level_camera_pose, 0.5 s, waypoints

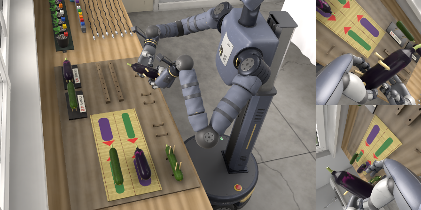R 9 997 1294, 18 -13 -98, -46 86 -20, 67, tips 15 6 124, 24 89 125, 7 87 125, -10 40 66, -21 40 59. L 49 1008 1259, -32 41 85, 37 -78 51, 42, tips 15 -17 124, 23 -75 126, 6 -74 125, -10 -42 56, -22 -42 51. Base. Camera 2042, 4 69 72, 100 -6 0
R502749574518487402454586480067t500500500i500500500m500500500r500500500l500500500 L512752565468541585537422551042t500500500i500500500m500500500r500500500l500500500 B500500500

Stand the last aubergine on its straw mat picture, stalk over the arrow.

R504748566517492402454587485050t500508500i500491500m500490500 L512752565468541585537422551027t501482496i499509498m500510497r500501500
